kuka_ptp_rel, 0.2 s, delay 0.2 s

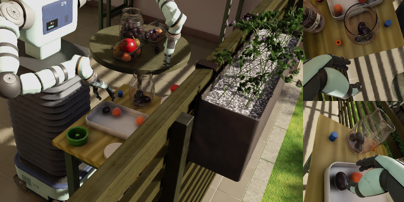R joints 50 52 -64 124 66 -74 53, 379 -84 83, -7 -8 -99, 64 77 -10, 43, tips 15 44 100, 19 101 99, 3 100 103. L joints 100 50 -99 72 139 -101 14, 521 242 220, -42 60 -68, -36 58 73, 50, tips 13 -38 102, 19 -101 98, 3 -99 104. Torso joints 270. Base. Camera 1127 -1040 939, -37 73 -58, 86 50 8

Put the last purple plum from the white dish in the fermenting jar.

R: GRIP(43.7)
L: PTP_REL {A1 0.01, A2 0.03, A3 0.00, A4 0.06, A5 -0.01, A6 0.01, A7 0.02}
L: GRIP(50.1)
